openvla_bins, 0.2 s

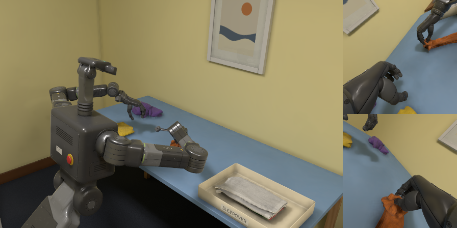R 32 151 1857, 3 73 68, 16 -68 72, 0, tips 15 37 125, 22 54 127, 1 51 127, -13 47 121, -28 49 109. L -205 17 1957, 14 90 42, -97 21 -12, 44, tips 15 -17 124, 21 -76 125, 4 -76 125, -13 -76 122, -28 -79 110. Base. Camera 1721, 3 -92 -40

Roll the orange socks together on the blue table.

129 131 123 137 131 128 0 128 128 128 128 128 128 128 128 128 128 128 128 128 128 128 128 128 128 128 128 128 117 128 128 128 128 128 128 128 128 128 128 128 128 128 128 128 128 128 128
